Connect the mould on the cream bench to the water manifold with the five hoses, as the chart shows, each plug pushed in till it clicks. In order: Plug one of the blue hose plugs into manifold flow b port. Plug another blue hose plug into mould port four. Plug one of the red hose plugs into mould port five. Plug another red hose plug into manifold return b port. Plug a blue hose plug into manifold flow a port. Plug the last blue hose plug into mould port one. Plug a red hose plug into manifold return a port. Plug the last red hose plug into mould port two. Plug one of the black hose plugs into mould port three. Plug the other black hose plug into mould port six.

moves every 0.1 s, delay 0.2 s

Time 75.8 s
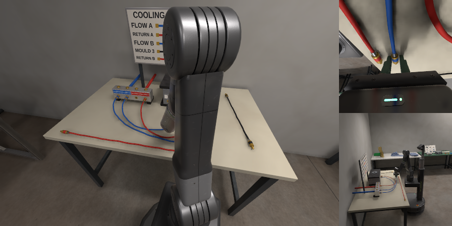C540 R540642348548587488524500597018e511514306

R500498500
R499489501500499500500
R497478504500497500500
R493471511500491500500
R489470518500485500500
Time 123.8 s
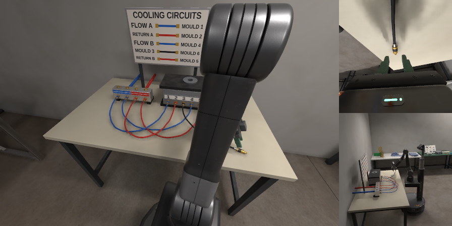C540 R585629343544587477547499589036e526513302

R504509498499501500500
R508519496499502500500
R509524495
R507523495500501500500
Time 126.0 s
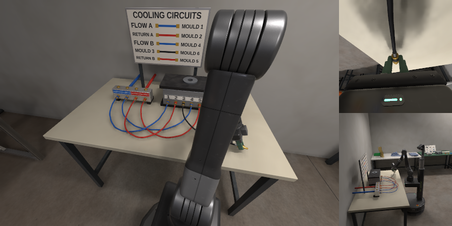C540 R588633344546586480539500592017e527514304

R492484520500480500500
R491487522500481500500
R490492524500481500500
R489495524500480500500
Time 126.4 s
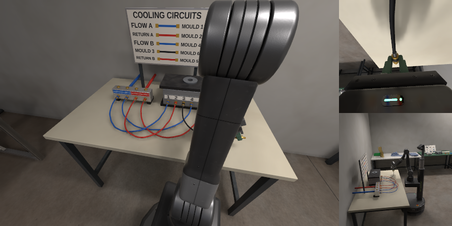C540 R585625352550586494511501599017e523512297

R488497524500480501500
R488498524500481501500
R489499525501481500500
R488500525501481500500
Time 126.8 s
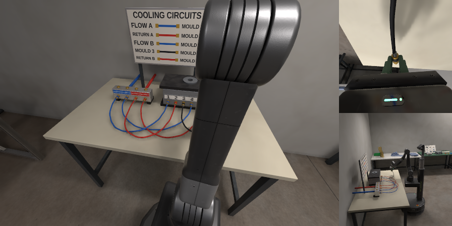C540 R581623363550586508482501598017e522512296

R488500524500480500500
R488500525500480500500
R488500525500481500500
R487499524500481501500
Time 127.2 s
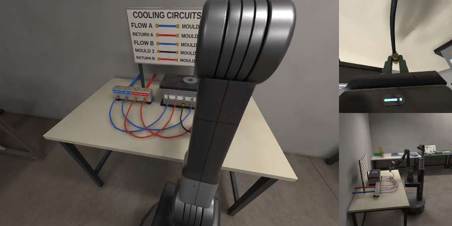C540 R576623373545586522454501589017e522512298

R487499524500480501500
R487500524500480500500
R487500524501481500500
R487500524501481500500
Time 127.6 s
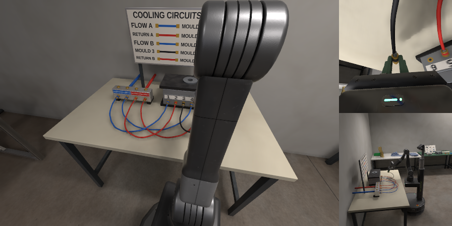C540 R570623384537587534431501572017e522513301

R488500524500481500500
R488503524500481500500
R489505523500481501500
R491508522500481501500
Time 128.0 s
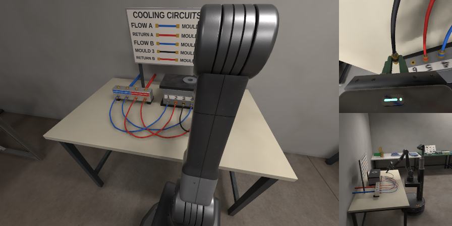C540 R565624395526586543413501550017e523514306

R494511520500483500500
R496514518500486500500
R499514513500491500500
R500512508500496500500
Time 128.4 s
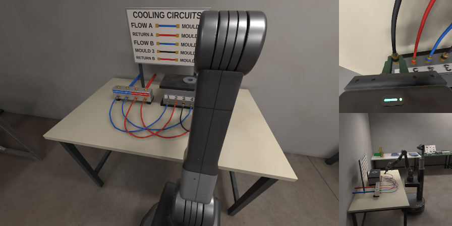C540 R562628404513587548403501526017e525516314

R500506504
R500501501
hold
hold
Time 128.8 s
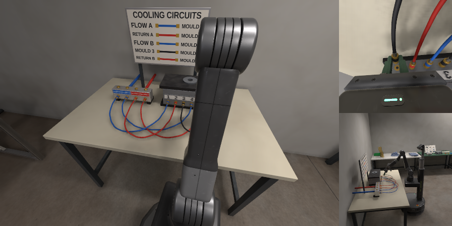C540 R562632408511587549402500520017e526518318

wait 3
R500499503500499500500
R500498507
R501498510500499501500
R501499511
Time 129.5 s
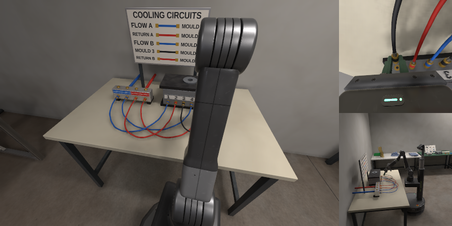C540 R562632409510587549402500520017e526518319

R502499511
R501499510
R501499509
R501499508
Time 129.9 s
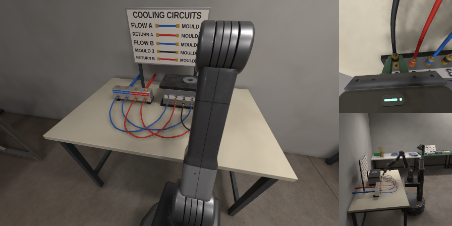C540 R563632413509587549402500519017e527520322

R502499508
R502499508
R501499508
R502499510
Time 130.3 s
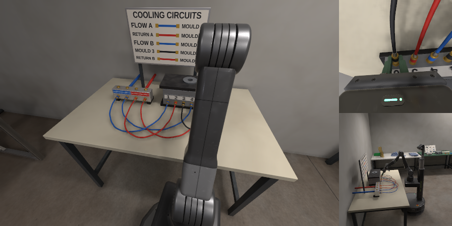C540 R563632417509587549402500519017e528521325

R502499511
R502498511
R502498511
hold
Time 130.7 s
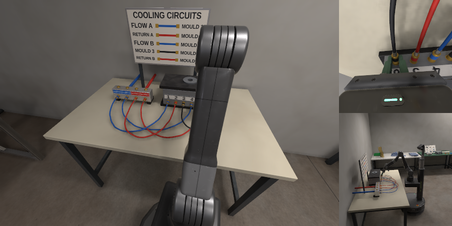C540 R564632420509588547402500519017e528522328

R500498503
R500498501
R499498499
R499498497
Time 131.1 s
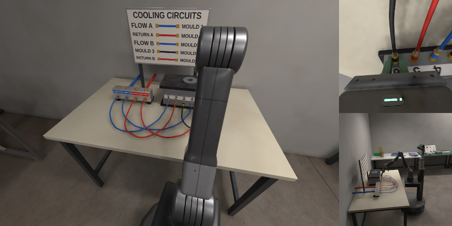C540 R564632420509587548402500519017e528522327

hold
hold
R499498497500500500519
hold
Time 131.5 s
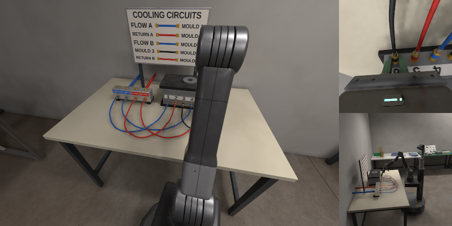C540 R564632420509587549402500519017e528522326

hold
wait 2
R500500499
R500499499
R499489493
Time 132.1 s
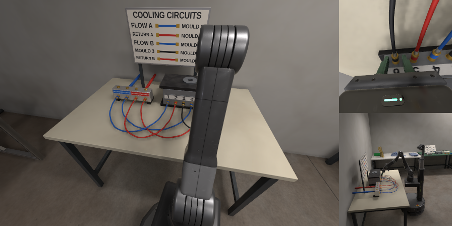C540 R564632419509587549402500519036e528521326

R497478485
R496468477497500500500
R495463471494500501500
R493463465492500501500
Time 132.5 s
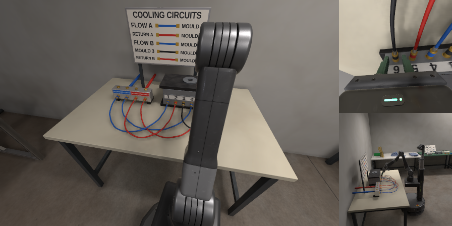C540 R563626415509587548402500519036e526518318

R493467462492500501500
R493472464492500502500
R494477467493500502500
R496484476495499501500
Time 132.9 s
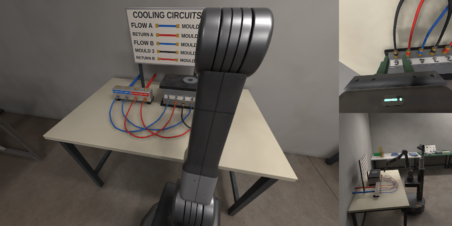C540 R560611401508592539402500519036e523513302

R497490484497499500500
R498496492
hold
R500499500
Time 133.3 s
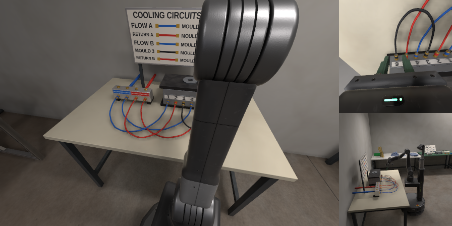C540 R558605392506594534402500518036e521512295

hold
hold
hold
hold
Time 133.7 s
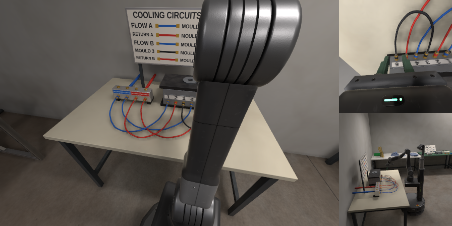C540 R558605392506594533402500518036e521512295

hold
hold
hold
hold
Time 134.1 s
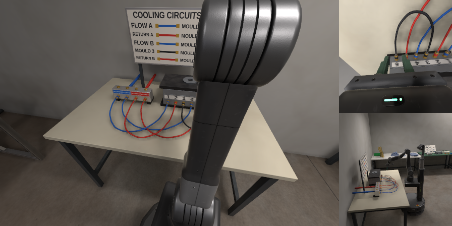C540 R558605392506594533402500518036e521512295

hold
hold
hold
hold
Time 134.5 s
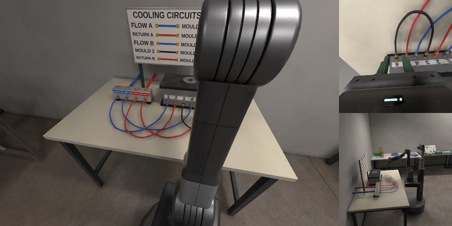C540 R558605392506594533402500518036e521512295

done
